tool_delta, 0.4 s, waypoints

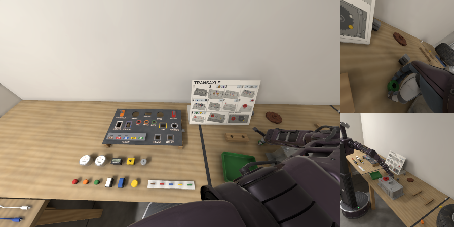R 567 655 315, 0 100 0, 88 0 48, 26, tips 13 18 105, 20 56 107, 6 57 105, -8 34 55, -18 32 50. Base. Head -20 50. Camera 668, 0 77 64, 100 0 0

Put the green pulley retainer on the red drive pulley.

R500498502501500500481t501512497i499493498m500495499r500500497l501501499 B500500500
